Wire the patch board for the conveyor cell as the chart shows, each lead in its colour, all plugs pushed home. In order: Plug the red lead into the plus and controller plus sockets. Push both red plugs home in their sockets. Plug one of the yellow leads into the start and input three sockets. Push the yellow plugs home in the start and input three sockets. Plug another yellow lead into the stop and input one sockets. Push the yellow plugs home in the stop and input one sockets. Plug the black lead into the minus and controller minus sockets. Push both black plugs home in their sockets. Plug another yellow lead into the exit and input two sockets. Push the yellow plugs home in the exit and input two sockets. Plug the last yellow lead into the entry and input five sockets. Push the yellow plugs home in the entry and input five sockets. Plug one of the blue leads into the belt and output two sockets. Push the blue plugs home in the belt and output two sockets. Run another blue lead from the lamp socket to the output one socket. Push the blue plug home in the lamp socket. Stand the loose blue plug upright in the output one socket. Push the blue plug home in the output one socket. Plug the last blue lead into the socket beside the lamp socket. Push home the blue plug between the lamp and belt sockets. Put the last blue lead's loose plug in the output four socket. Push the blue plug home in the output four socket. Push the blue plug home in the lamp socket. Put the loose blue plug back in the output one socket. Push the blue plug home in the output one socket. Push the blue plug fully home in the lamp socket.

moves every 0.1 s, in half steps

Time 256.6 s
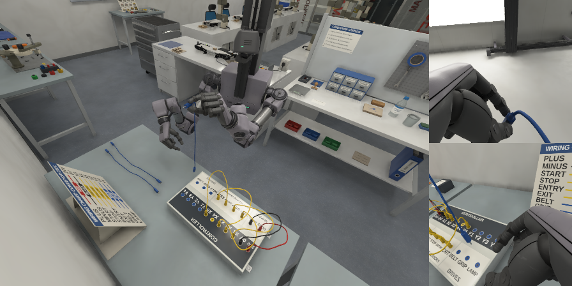C543 R469679428569571483464512407016t515525624i522568626m505544574r489540566l473538559e471706503 L492584378406489467485598512001t514467625i521444625m505456567r488458559l473461554e555674445

hold
hold
hold
hold
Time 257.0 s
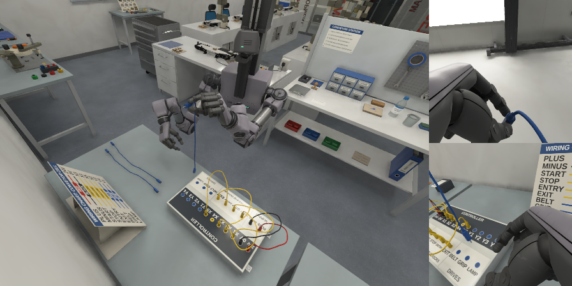C543 R469679428569571483464512407016t515525624i522568626m505544574r489540566l473538559e471706503 L492584378406489467485598512001t514467625i521444625m505456567r488458559l473461554e555674445

hold
hold
hold
hold
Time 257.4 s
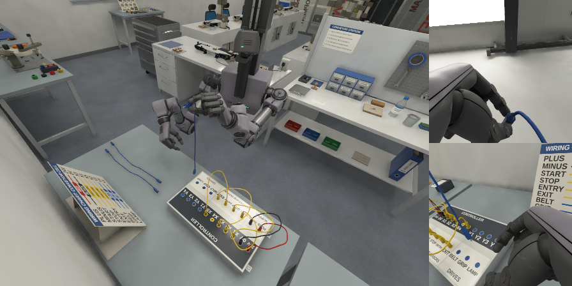C543 R469679428569571483464512407016t515525624i522568626m505544574r489540566l473538559e471706503 L492584378406489467485598512001t514467625i521444625m505456567r488458559l473461554e555674445

hold
hold
hold
hold
